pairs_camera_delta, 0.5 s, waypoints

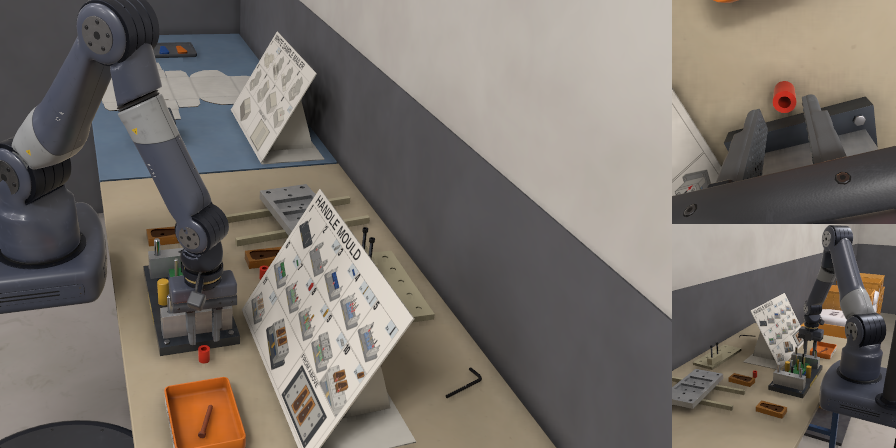R -238 200 1312, -8 87 50, -94 10 -32, 32. Base. Camera 899, 7 -87 -49

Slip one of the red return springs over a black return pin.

position x=-3 y=+32 z=+18 rotation rx=+0.0 ry=-0.1 rz=-0.1 | base forward=+0 left=+0 turn_left=+0.0
